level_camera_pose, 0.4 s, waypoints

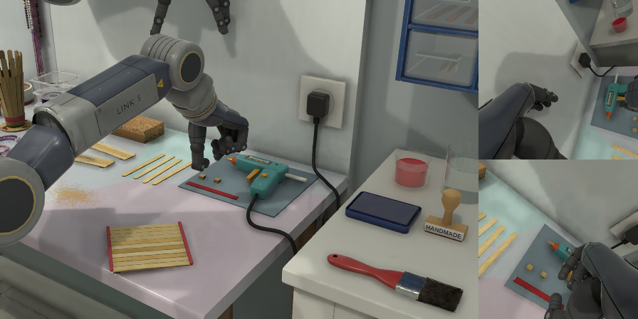R -40 429 878, 0 100 0, 54 0 84, 11, tips 17 29 106, 18 65 108, 6 44 74, -10 40 66, -22 39 59. L -83 230 1011, 0 100 0, -97 0 -22, 96, tips 15 12 123, 21 -106 124, 4 -106 125, -13 -107 122, -28 -104 102. Camera 1199, 0 43 90, 100 -1 0
R490607469500600500554500584011t500500500i500500500m500500500r500500500l500500500 L479558503500600500403500478096t500500500i500500500m500500500r500500500l500500500

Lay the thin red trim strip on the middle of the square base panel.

R491620469500600500553500585011r500501500
